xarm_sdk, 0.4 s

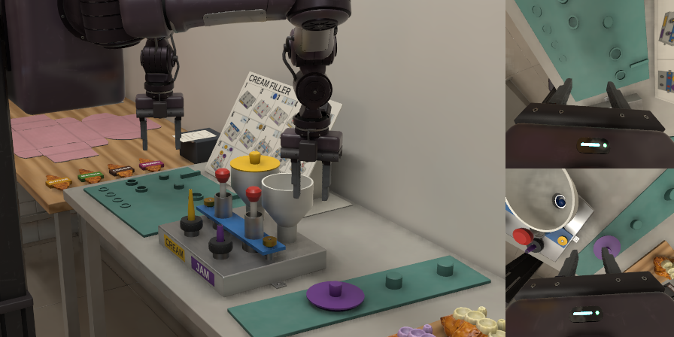R 472 -166 1044, 1 0 -100, 71 -70 1, 44. L 385 345 1017, 0 0 -100, 91 -40 0, 66. Base. Camera -366 -1400 1613, 47 82 -33, 87 -50 -1
right.set_servo_cartesian([472.3, -165.7, 1043.9, 179.6, -0.2, 45.5])
right.set_gripper_position(343)
left.set_servo_cartesian([384.7, 345.1, 1016.6, -179.8, -0.1, 66.2])
left.set_gripper_position(511)
base.move(0.0, 0.0, 0.0)

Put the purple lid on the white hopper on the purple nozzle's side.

right.set_servo_cartesian([465.7, -247.3, 1002.2, 179.6, -0.1, 45.5])
left.set_servo_cartesian([384.7, 344.8, 1017.2, -179.8, -0.1, 66.2])
